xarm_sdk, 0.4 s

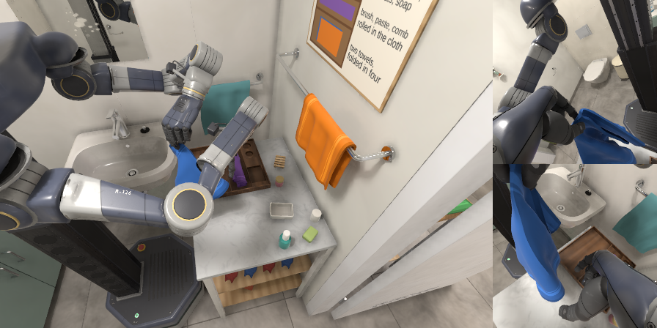R 470 -16 267, -15 -37 -92, -38 88 -29, 47, tips 15 5 125, 15 89 126, 6 44 74, -10 40 66, -21 39 59. L 352 -16 402, -10 -10 -99, 69 71 -15, 0, tips 19 -37 124, 16 -55 125, 7 -45 63, -10 -43 56, -22 -42 51. Base. Camera 429 -530 850, 15 66 -74, 97 -23 -1
right.set_servo_cartesian([470.1, -16.4, 266.5, -162.4, -15.6, -161.4])
right.set_gripper_position(412)
right.move_thumb(15.1, 4.7, 124.6)
right.move_index(15.0, 88.9, 125.9)
right.move_middle(6.4, 43.6, 74.1)
right.move_ring(-10.1, 40.4, 65.8)
right.move_little(-21.1, 39.1, 59.4)
left.set_servo_cartesian([352.2, -16.4, 402.3, -171.7, 0.0, 135.6])
left.set_gripper_position(0)
left.move_thumb(19.4, -37.3, 123.9)
left.move_index(16.3, -55.4, 124.9)
left.move_middle(6.5, -44.8, 62.8)
left.move_ring(-10.0, -43.0, 55.9)
left.move_little(-22.0, -42.1, 51.0)
base.move(0.0, 0.0, 0.0)

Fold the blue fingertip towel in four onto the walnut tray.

right.set_gripper_position(415)
right.move_thumb(15.0, 4.5, 124.6)
right.move_index(15.0, 89.1, 125.9)
right.move_middle(6.4, 43.6, 74.2)
right.move_ring(-10.2, 40.5, 65.9)
right.move_little(-21.6, 39.1, 59.7)
left.set_servo_cartesian([352.2, -16.5, 402.4, -171.7, 0.0, 135.7])
left.move_thumb(16.1, -47.6, 120.6)
left.move_index(18.1, -45.4, 121.2)
left.move_middle(6.5, -44.8, 63.4)
left.move_ring(-10.1, -43.3, 55.8)
left.move_little(-21.7, -41.6, 51.2)
